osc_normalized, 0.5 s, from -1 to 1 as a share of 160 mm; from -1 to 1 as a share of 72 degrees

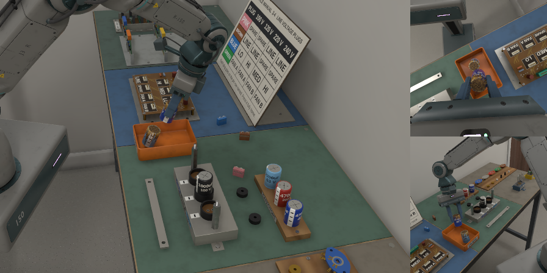R 432 255 968, -37 0 -93, 0 100 0, 34. Base. Camera 620 -697 1592, -8 80 -59, 99 14 4

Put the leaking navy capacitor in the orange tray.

[0.100, 0.073, -0.234, 0.000, 0.000, 0.000, 0.64, 0.000, 0.000, 0.000]
